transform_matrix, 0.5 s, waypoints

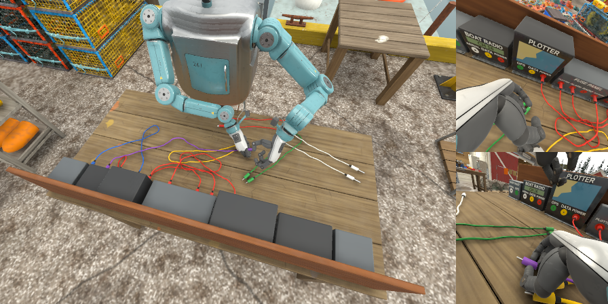R 342 254 816, -16 43 -89, 94 33 0, 4, tips 18 31 106, 19 58 108, 6 43 74. L 455 280 982, -1 -82 -57, -74 -38 56, 14, tips 17 -26 107, 17 -67 108, 7 -43 74. Base. Camera 861 309 1672, -49 -16 -86, -26 96 -3
right matrix: -0.297 0.942 -0.155 0.342 0.837 0.335 0.433 0.254 0.460 -0.001 -0.888 0.816; gripper: 0.004; thumb: 0.018 0.031 0.106; index: 0.019 0.058 0.108; middle: 0.006 0.043 0.074
left matrix: 0.675 -0.738 -0.006 0.455 -0.421 -0.378 -0.825 0.280 0.606 0.559 -0.566 0.982; gripper: 0.014; thumb: 0.017 -0.026 0.107; index: 0.017 -0.067 0.108; middle: 0.007 -0.043 0.074
base: 0.000 0.000 0.000

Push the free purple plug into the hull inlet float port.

right matrix: -0.297 0.942 -0.156 0.343 0.837 0.335 0.433 0.251 0.460 -0.002 -0.888 0.851; gripper: 0.000; thumb: 0.019 0.048 0.099; index: 0.022 0.044 0.099; middle: 0.006 0.043 0.069
left matrix: 0.675 -0.738 -0.007 0.455 -0.421 -0.378 -0.825 0.280 0.606 0.559 -0.566 0.981; gripper: 0.015
base: 0.000 0.001 0.000
